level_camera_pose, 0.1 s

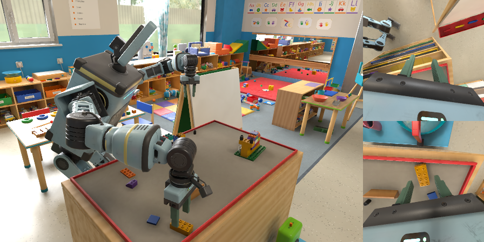R 9 536 566, 0 100 0, -49 0 -87, 54. L 57 433 1465, 0 100 0, 97 0 25, 42. Base. Camera 598, 1 38 92, 100 -2 0
R502634392500600500451500413054 L514608616500600500597500525042 B500500500

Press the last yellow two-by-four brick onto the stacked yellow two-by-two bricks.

R502635391500600500450500413054
